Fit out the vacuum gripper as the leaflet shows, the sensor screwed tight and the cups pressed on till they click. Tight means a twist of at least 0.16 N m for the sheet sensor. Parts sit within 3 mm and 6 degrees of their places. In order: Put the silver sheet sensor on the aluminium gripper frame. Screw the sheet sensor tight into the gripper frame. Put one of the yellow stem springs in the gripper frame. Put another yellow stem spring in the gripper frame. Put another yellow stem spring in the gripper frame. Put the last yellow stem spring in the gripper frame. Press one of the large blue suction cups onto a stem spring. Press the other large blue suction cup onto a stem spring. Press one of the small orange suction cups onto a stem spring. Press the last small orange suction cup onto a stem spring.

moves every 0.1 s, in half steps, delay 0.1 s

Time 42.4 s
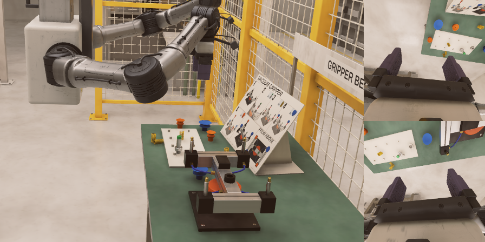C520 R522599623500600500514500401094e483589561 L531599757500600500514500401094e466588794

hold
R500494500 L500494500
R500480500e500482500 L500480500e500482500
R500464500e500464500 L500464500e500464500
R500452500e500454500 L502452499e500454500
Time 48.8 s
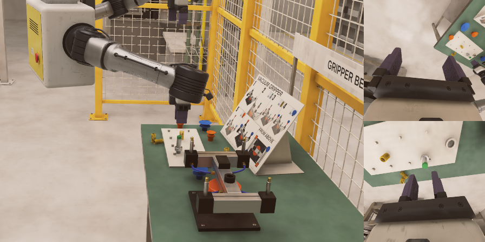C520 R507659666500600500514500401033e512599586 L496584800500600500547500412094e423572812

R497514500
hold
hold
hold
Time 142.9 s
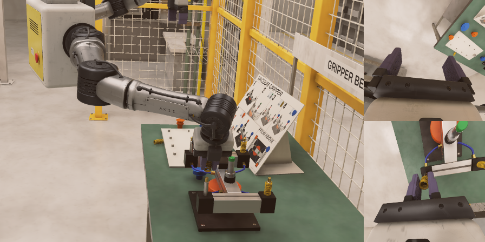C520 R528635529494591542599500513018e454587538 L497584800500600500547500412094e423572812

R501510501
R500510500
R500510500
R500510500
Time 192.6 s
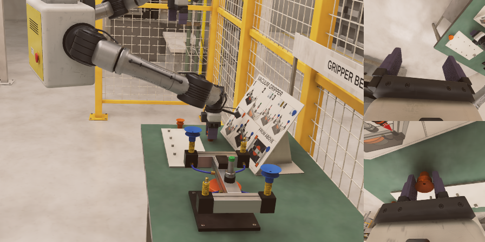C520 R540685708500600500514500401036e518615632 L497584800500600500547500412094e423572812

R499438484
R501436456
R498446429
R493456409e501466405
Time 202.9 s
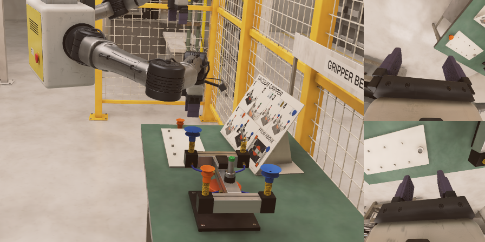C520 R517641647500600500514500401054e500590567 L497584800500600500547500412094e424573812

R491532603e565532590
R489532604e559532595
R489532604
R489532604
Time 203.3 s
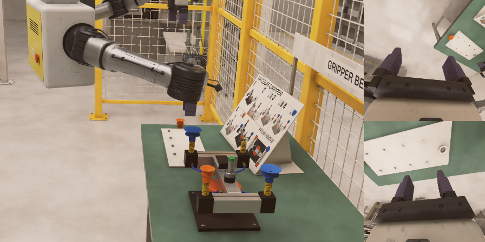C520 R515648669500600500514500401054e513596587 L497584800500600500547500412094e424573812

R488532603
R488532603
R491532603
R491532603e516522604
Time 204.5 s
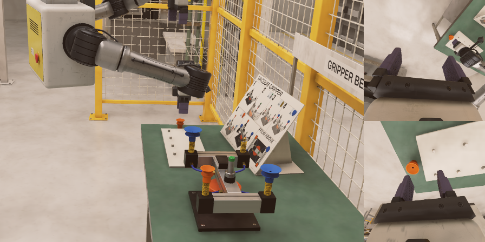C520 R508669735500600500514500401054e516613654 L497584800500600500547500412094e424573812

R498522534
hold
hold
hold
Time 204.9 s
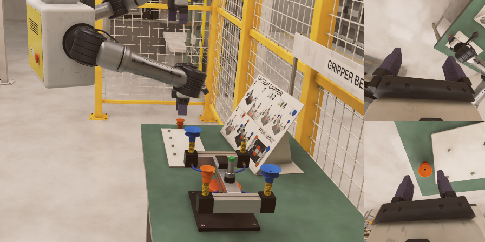C520 R508672739500600500514500401054e514615658 L497584800500600500547500412094e424573812

hold
R499524499e497506503
R497546500e493516504
R496552498
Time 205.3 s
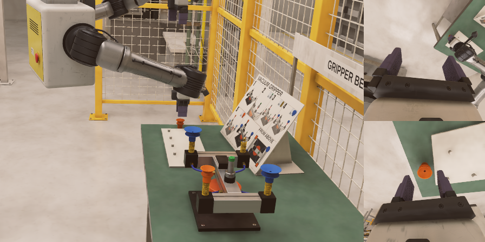C520 R508678739500600500514500401054e513616658 L497584800500600500547500412094e424573812

R497544500
R500536500
R500528500
R500514500
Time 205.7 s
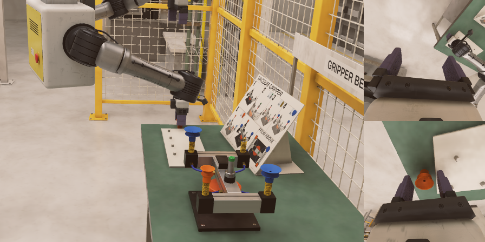C520 R507685739500600500514500401054e511621659 L497584800500600500547500412094e424573812

R500504500
hold
R500500500500500500460
R500500500500500500460
R500500500500500500460
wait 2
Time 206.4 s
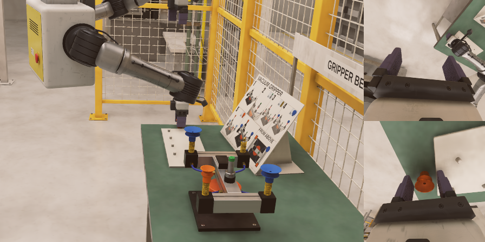C520 R507686739500600501514501401051e511621659 L497584800500600500547500412094e424573812

R500500500500500500460
R500500500500500500462
hold
R502484496
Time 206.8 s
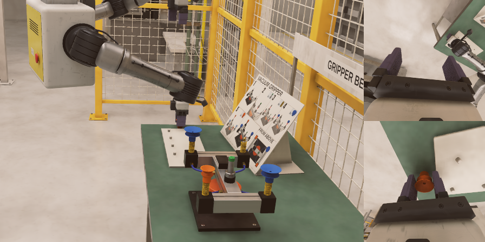C520 R507685739500600501514501401036e511621659 L497584800500600500547500412094e424573812

R503454492
R513438475
R522446447
R531460424e531470424
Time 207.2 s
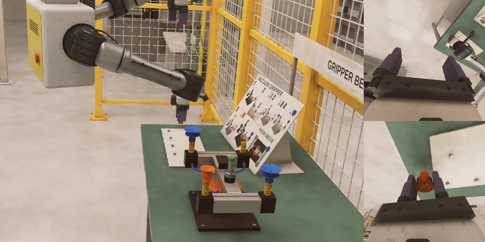C520 R509676735501600501514501401036e515616652 L497584800500600500547500412094e424573812

R534468410e528470412
R537468407
R537468407
R537468407
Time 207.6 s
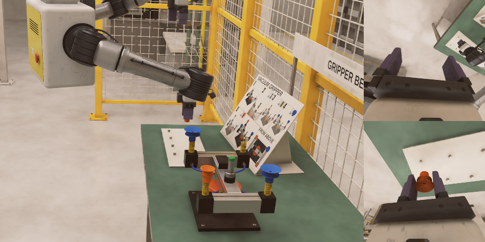C520 R516669716501600501514501401036e520610632 L497584800500600500547500412094e423573812

R537470407
R537470407e500472411
R537470407e496468409
R537468407e490468412
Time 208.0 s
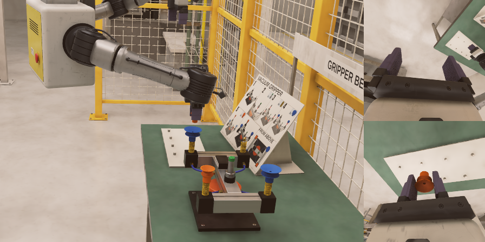C520 R525661693501600501514501401036e520604612 L497584800500600500547500412094e423573812

R537468407
R537470407
R537470407
R536468408
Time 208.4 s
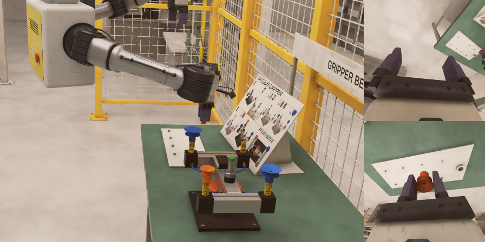C520 R532655676500600501514501401036e516599593 L497584800500600500547500412094e423573812

R537468407
R537470407
R537468407
R537468407e465472440
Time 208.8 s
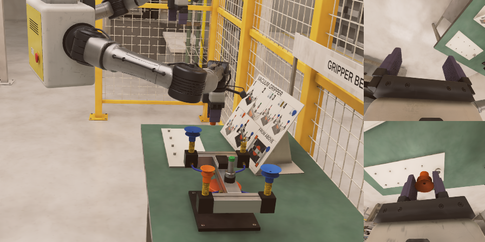C520 R540648656500600501514501401036e508594578 L497584800500600500547500412094e423573812

R539468408e466474447
R539470408e463478447
R537470407
R536468406
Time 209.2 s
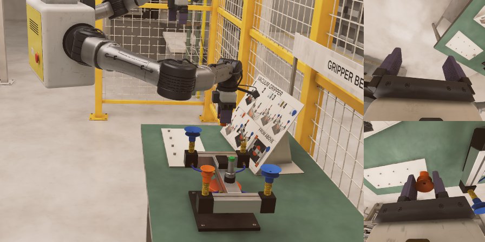C520 R548642636500600501514501401036e500589567 L497584800500600500547500412094e424573812

R537468407
R539470408
R537470407
R532482417
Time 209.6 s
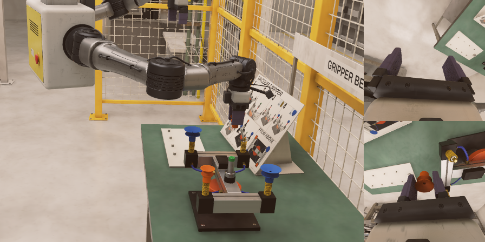C520 R556635615500600501514501401036e494587560 L497584800500600500547500412094e424573812

R526506436
R516518461
R506512483
hold
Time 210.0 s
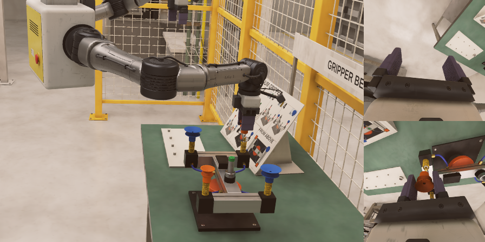C520 R560636603500600501514501401036e492587558 L497584800500600500547500412094e424573812

hold
hold
R499502501
R499506501
R500510500
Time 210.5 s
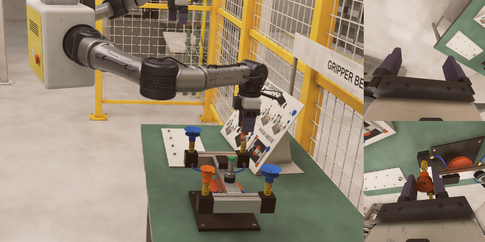C520 R560636603500600500514500401036e492587558 L497584800500600500547500412094e424573812

R500510500
R500510500
R500510500
R500510500
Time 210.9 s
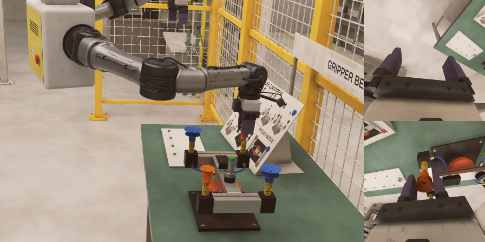C520 R560639603500600500514500401036e492588558 L497584800500600500547500412094e424573812

R501510501
R500510500
R499512501
R499512501
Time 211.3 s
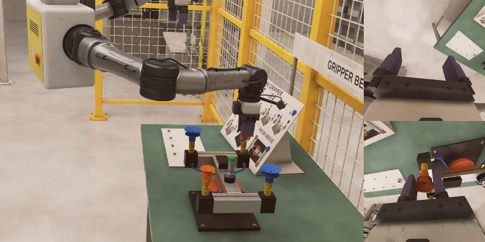C520 R560640603500600500514500401036e492588558 L497584800500600500547500412094e424573812

R497512500
R497510500
R494514500
R494516500
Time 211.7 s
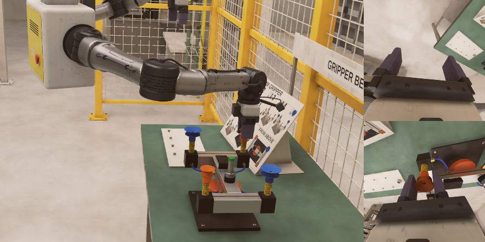C520 R560642603501600500514500401036e492588558 L497584800500600500547500412094e424573812

hold
R494512500
R496508501
R497502500
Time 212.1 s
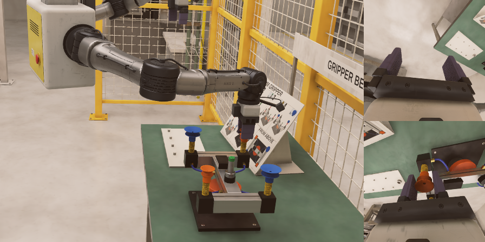C520 R560642603501600500514500401036e492588558 L497584800500600500547500412094e424573812

R499500501
R499498501
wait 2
R499498501500500500515
hold
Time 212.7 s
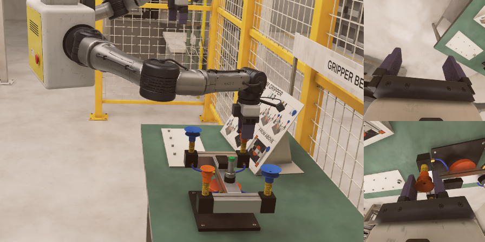C520 R560642603501600500514500401036e492588558 L497584800500600500547500412094e424573812

hold
hold
hold
hold
R500492500
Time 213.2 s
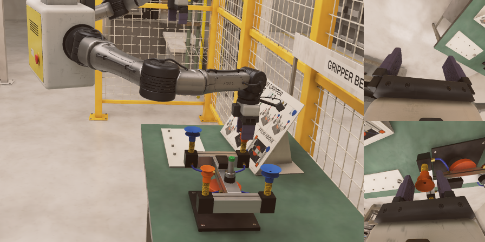C520 R560641604501600500514500401051e492588558 L497584800500600500547500412094e424573812

R496460501e496486496
R486428505e493480493
R462420515
R439430525
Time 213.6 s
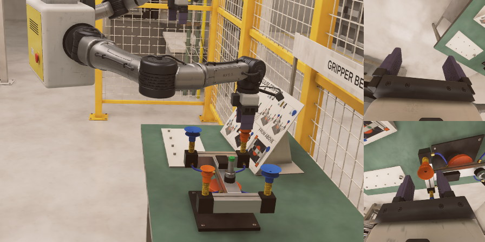C520 R555627606501600500514500401051e490585557 L497584800500600500547500412094e423573812

R431440531
R438452527
R464472517
hold
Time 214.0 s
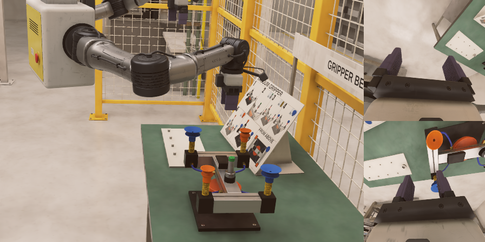C520 R544619610501600500514500401051e486583553 L496584800500600500547500412094e424573812

R499500501
hold
hold
hold
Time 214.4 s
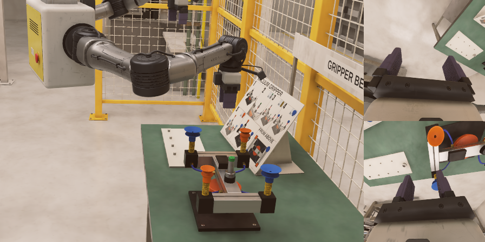C520 R544619610501600500514500401051e486583553 L497584800500600500547500412094e424573812

hold
hold
hold
hold
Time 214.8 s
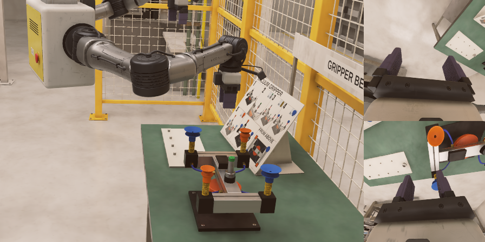C520 R544619610501600500514500401051e486583553 L497584800500600500547500412094e424573812

done
